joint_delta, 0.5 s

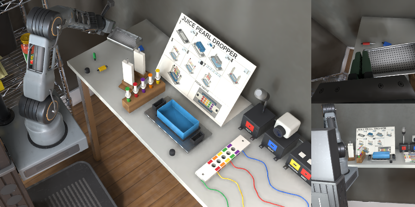R joints -36 22 112 65 -9 123, 530 305 168, 70 32 -64, 41 -91 -1, 3. Torso joints 517. Base. Camera -122 -1059 1471, 34 52 -78, 84 -55 0

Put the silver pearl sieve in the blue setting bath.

R642461472558578377497 B500500500
